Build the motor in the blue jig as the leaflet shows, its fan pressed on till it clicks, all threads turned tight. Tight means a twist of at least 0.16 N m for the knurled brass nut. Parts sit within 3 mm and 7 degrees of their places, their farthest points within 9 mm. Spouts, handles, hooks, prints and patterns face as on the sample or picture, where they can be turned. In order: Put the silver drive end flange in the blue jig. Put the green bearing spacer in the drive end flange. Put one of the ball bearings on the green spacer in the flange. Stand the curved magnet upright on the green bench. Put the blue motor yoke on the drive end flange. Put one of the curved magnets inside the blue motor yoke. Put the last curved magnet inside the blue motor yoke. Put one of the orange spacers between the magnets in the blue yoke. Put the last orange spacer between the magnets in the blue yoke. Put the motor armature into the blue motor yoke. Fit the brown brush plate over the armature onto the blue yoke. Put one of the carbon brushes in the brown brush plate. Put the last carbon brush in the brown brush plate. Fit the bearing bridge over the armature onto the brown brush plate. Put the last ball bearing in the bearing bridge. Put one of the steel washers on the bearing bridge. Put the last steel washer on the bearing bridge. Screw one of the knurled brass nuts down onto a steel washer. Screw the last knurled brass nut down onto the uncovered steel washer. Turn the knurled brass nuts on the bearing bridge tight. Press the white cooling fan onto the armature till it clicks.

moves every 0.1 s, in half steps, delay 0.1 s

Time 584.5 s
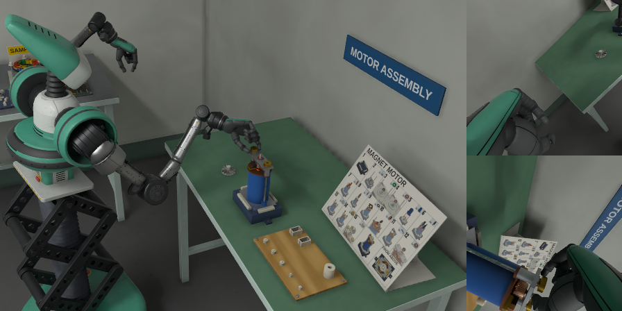C533 R527735622550533420584501554018t515523624i516570626m506543574r490540566l479539560e438766602 L400707726499600499403499474008t515469624i515437626m507456574r490460566l478461559e318713748

R500498500500494500500
R500500502
hold
hold
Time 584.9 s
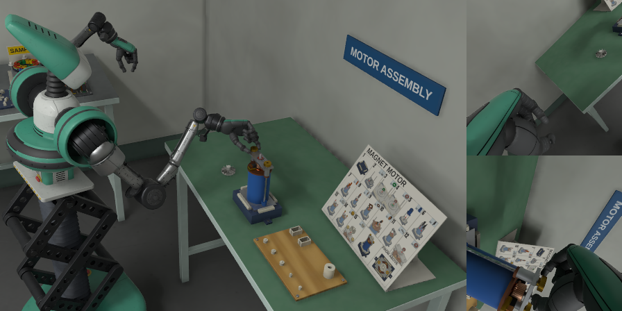C533 R527735623555533423581501559018t515523624i516570626m506543574r490540566l479539560e437768598 L400707726499600499403499474008t515469624i515437626m507456574r490460566l478461559e318713748

R502498502t500505500i499495500
R503496504498500498500
R501498504i500494500
Rt500504500i501494500
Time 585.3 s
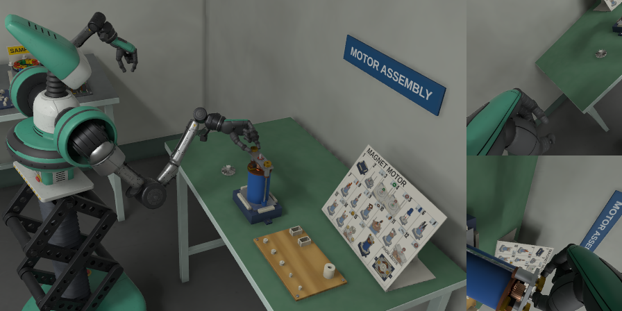C533 R527734623555532423581501559012t515527624i515566626m506543574r490540566l479539560e437767598 L400707726499600499403499474008t515469624i515437626m507456574r490460566l478461559e318713748

Rt500504500i500498500
Rt501508498i501490497m500500499r500500499
Rt502524491i504474489m500500497r500500497l500500498
Rt505537482i508461479
Rt505540479i509459476m500500497r500500497l501500497
Rt505541479m500500497r500500497
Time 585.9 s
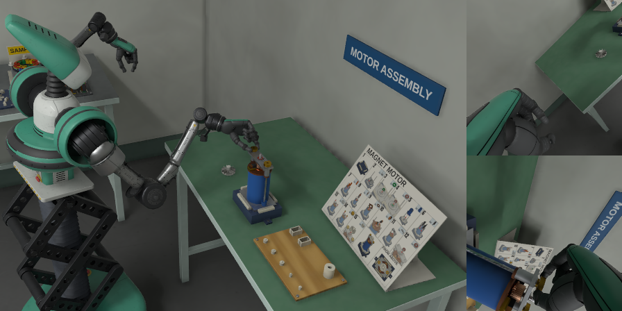C533 R528734623555532423581502559008t515530624i515563625m506543572r490540563l479539558e437768598 L400707726499600499403499474008t515469624i515437626m507456574r490460566l478461559e318713748

Rt505540480i509459476m500500497r500500497l501501498
Rm500500497r500500497l500500498
Rm500500497r500500497l500500498
hold
Rm500500497r500501498l500501498
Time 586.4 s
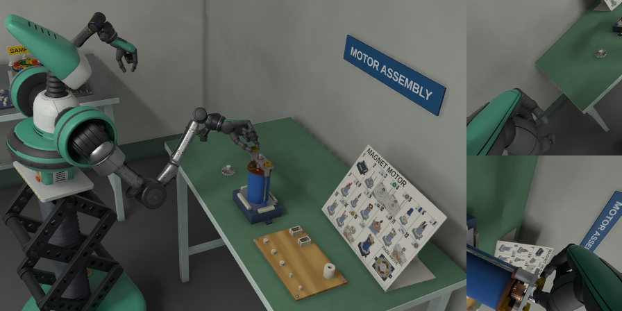C533 R527734623555532423581501559008t515531624i515563625m506544567r490540559l479540554e437768598 L400707726499600499403499474008t515469624i515437626m507456574r490460566l478461559e318713748

hold
hold
Rm500501498r499501499l500501498
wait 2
Rr500501499
R502500500500508500500
R504500501500520500500
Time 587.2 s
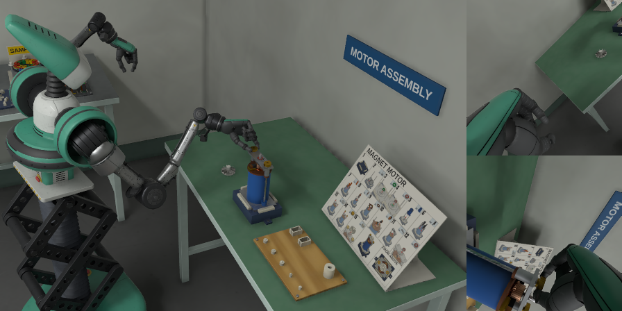C533 R527734623555532423581501559008t515530624i515563625m507545563r490542557l478541551e437768598 L400707726499600499403499474008t515469624i515437626m507456574r490460566l478461559e318713748

R503500504500522500500
R502500502500512500500
hold
hold
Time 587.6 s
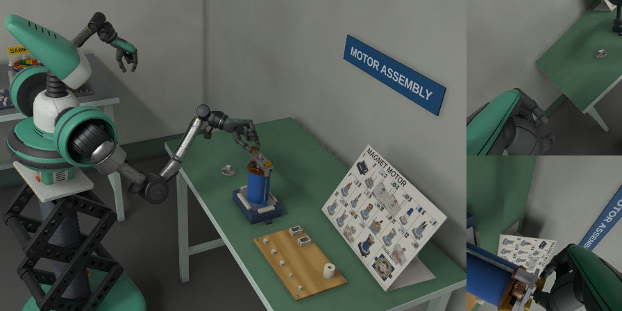C533 R528734623546531417587501549009t515530624i515562625m507545563r490542556l478541551e439765602 L400707726499600499403499474008t515469624i515437626m507456574r490460566l478461559e318713748

R502500502500522500500
R507500503500544502500
R509500502500552502500
R509500502500548500500
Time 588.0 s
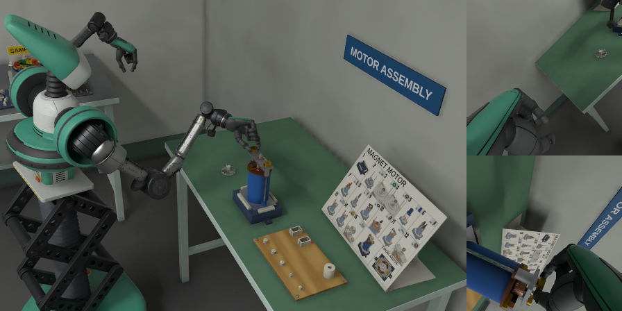C533 R528734623532532411594501534008t515530624i515562625m507545563r490542556l478541551e441762608 L400707726499600499403499474008t515469624i515437626m507456574r490460566l478461559e318713748

R504500501500530500500
Rt507541479i509460478r500501499
R500500500500502500500
hold
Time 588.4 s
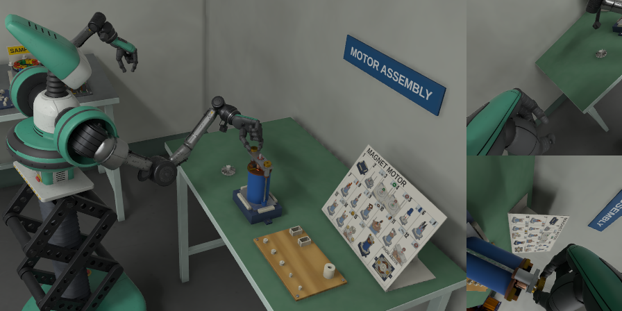C533 R528734623511532406599501512009t515530624i515562625m507545563r490542556l478541551e445755615 L400707726499600499403499474008t515469624i515437626m507456574r490460566l478461559e318713748

hold
R504500499500522502500
R508500500500544502500
R510500500500552500500
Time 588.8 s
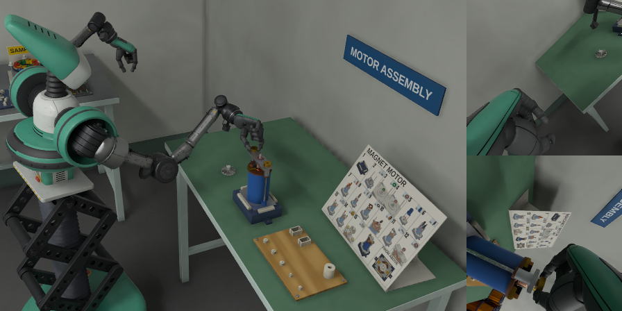C533 R528734623501532405600501502009t515530624i515562625m507545563r490543556l478541551e446753617 L400707726499600499403499474008t515469624i515437626m507456574r490460566l478461559e318713748

R508500498500548500500
R504500499500530500500
R502500500500512500500
hold
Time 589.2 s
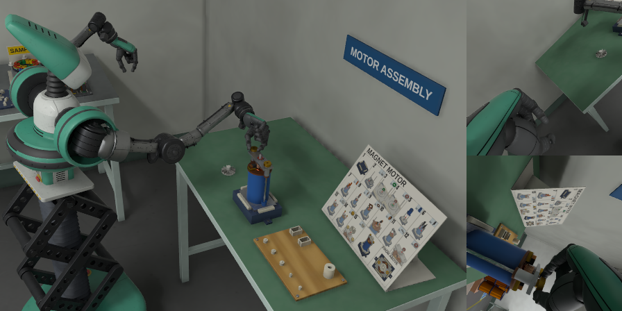C533 R528735623475532408597501474009t515529624i515562625m507545563r490543556l478541551e451737625 L400707726499600499403499474008t515469624i515437626m507456574r490460566l478461559e318713748

hold
R502500500500512502500
R504500499500524502500
R506500499500526500500
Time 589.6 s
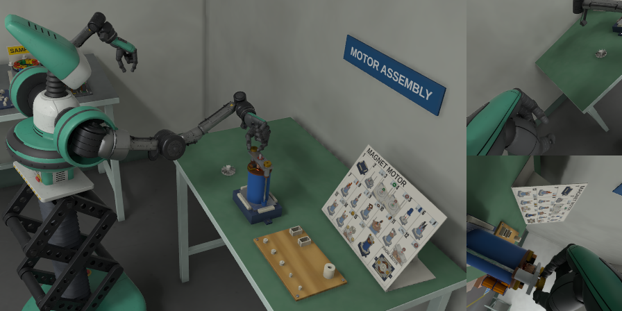C533 R528735623470532410595501469009t515530624i515562625m507545563r490543556l478541551e452734626 L400707726499600499403499474008t515469624i515437626m507456574r490460566l478461559e318713748

R502498498500518500500
hold
hold
Rt507542478i509461478
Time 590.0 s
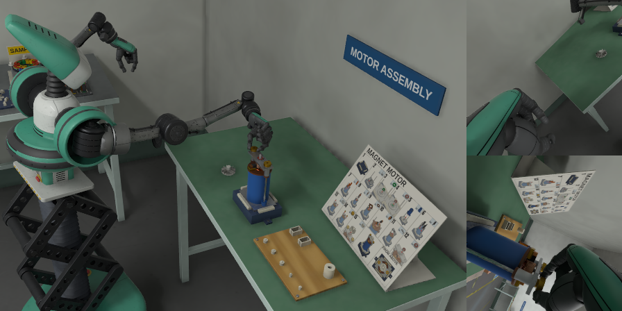C533 R529735623461531413591501460009t515529624i515562625m507545563r490543556l478541551e454720629 L400707726499600499403499474008t515469624i515437626m507456574r490460566l478461559e318713748

Rt505537483i507466483
Rt502517495i503485495
Rt500499500i500501500
hold
Rt500499500i499502500
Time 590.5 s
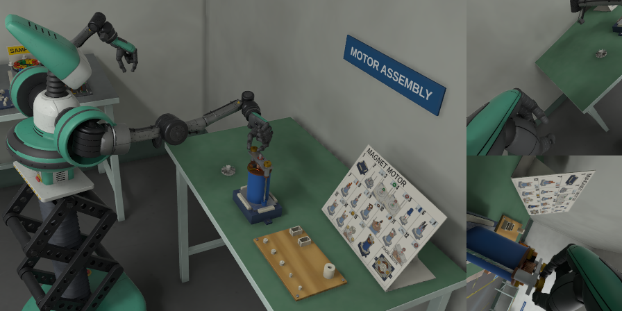C533 R529735623461532413591501460012t515527625i516563625m507545563r490543556l478541551e454720629 L400707726499600499403499474008t515469624i515437626m507456574r490460566l478461559e318713748

Rt500499500i500502500
Rt500496499i500504500m500500501r500500501
R500500500t500495499i500507500m500499505r500499502l501498503
Rt500497500i500505500m500500506r500498506l500498505
Ri500501500m500500506r500499504l500499504
